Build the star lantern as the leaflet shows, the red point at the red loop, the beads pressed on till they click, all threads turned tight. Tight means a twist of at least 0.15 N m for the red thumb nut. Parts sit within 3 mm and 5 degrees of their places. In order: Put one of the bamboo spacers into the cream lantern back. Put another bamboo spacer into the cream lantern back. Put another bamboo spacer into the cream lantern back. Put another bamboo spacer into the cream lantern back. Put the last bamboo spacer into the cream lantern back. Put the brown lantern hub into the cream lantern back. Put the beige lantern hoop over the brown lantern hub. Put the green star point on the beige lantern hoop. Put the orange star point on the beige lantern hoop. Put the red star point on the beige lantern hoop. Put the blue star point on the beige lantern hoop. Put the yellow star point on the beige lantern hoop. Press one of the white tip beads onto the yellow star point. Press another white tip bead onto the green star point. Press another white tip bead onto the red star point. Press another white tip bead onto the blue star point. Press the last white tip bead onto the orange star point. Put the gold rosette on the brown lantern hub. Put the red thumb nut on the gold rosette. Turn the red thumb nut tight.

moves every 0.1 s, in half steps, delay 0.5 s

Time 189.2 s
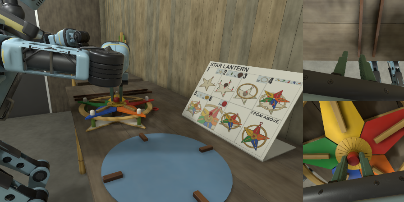C518 R462568459499600501600501495028e470519382 L396549543500600500525500403028e325503572

R500500500500620502500
R498500500500620502500
R498500500500620500500e498508500
R498500500500620500500
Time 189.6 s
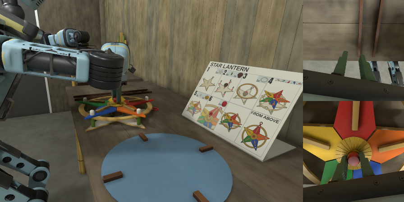C518 R462568459499600501559501419028e470521382 L396549543500600500525500403028e325503572

R500500500500620500500
R500500500500612500500e498508500
R500500500500570500500
R500500500500526500500
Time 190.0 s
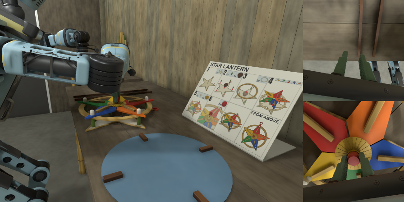C518 R462568459499600501475501403028e469523382 L396549543500600500525500403028e325503572

hold
hold
R500500500500452500510
R500500500500406500509
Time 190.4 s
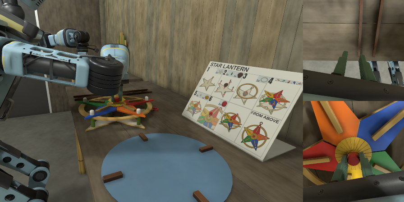C518 R462568459499600501412500453028e469525382 L396549543500600500525500403028e325503572

R500500500500388500500
R502500500500386500500e503486497
R502500500500386502500
R502500500500386502500
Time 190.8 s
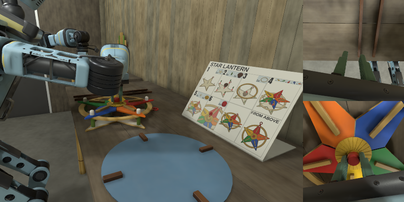C518 R462568459499600501411500454029e469525382 L396549543500600500525500403028e325503572

R500500500500386500500e502488500
R500500500502386500500
R500500500502386500500
R500500500500386500500
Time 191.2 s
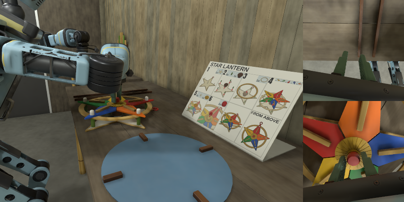C518 R462568459499600501474501403037e469523382 L396549543500600500525500403028e325503572

R500500500500386500500e502486500
R500500500500386500500
R500500500500386500500
R500500500500386500500
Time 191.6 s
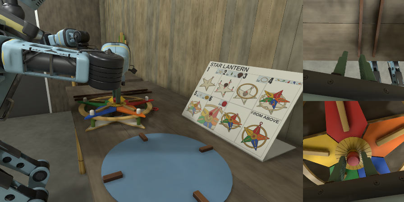C518 R462568459498600501555502417037e470521382 L396549543500600500525500403028e325503572

R502500500500386500500e501490498
R502500500500386500500
R500500500500386500500
R498500500500386500500
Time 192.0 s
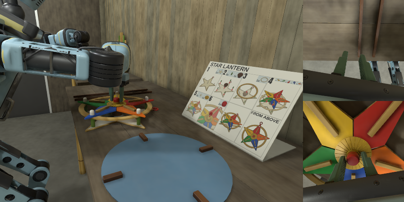C518 R462568459498600501599502486037e470519382 L396549543500600500525500403028e325503572

R500500500500386500500e501490498
R500500500500386500500
R500500500500386502500
R500500500500386502500
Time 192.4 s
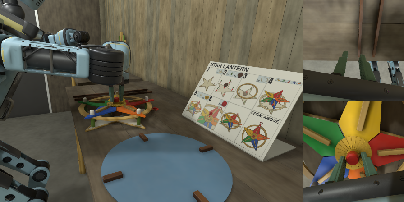C518 R462568459499600500576501565037e470517382 L396549543500600500525500403028e325503572

R500500500502386500500e501492496
R500500500502402500484
R500500500500482500500
R500500500500568500500
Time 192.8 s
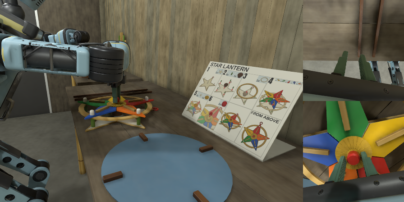C518 R462568459499600500501500600037e470516382 L396549543500600500525500403028e325503572

R500502500500612500500e500504500
R500506500498620500500
R500506500498616500500
R500506500498612500500e499506502
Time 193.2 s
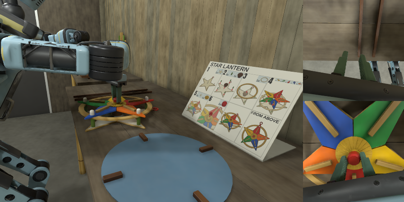C518 R462568459499600501435499576030e470515382 L396549543500600500525500403028e325503572

R500506500498612500500
R500506502498612500500
R500506502498612500500
R500506502498610500500e499508504
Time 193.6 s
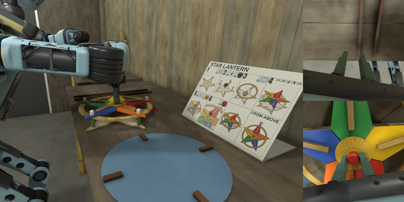C518 R462568459499600501509499600029e470516382 L396549543500600500525500403028e325503572

R500506502498610500500
R500506502498612500500
R500506502500612500500e500506498
R500506502500610500500
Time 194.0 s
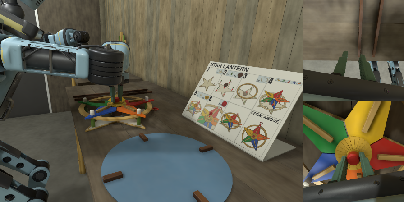C518 R462568459499600501579500561029e470518382 L396549543500600500525500403028e325503572

R500506502500612500500
R502506501500612500500
R502506501500612500500e498508500
R502504500500606500500
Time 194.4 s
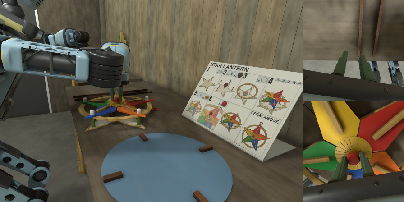C518 R462568459499600501599501483029e470519382 L396549543500600500525500403028e325503572

R500504500500568502490
hold
R500504500500506500500
hold
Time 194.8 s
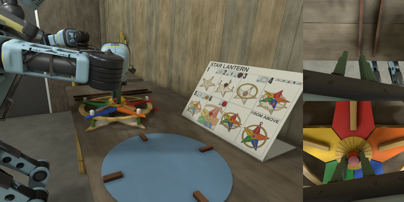C518 R462568459499600501556501417029e469521382 L396549543500600500525500403028e325503572

hold
hold
hold
R500504500500502500516
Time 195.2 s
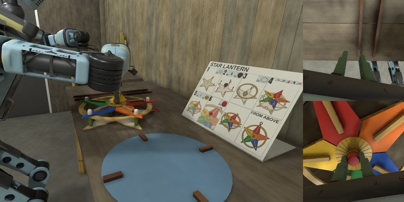C518 R462568459499600501519501402028e469522382 L396549543500600500525500403028e325503572

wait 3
R500490500
R500470498
R495446495
R489424486e507454494
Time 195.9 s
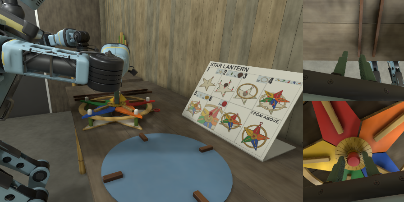C518 R462569459499600501519501402044e469522382 L396549543500600500525500403028e325503572

R475418471e509434475
R455432451e506442457
R442446436e501462454
R438454430e499454445
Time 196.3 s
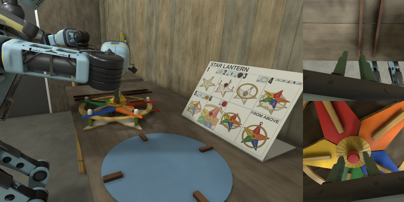C518 R462565459499600501518501402044e469521382 L396549543500600500525500403028e325503572

R446462437e497458451
R458474452e496474466
R475484473
R489494490
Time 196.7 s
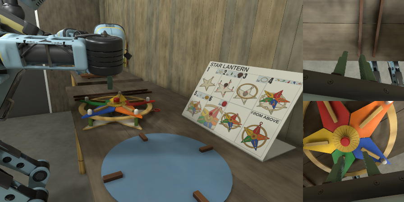C518 R455549451499600502519502402044e471510378 L396549543500600500525500403028e325503572

hold
R500500500
hold
hold
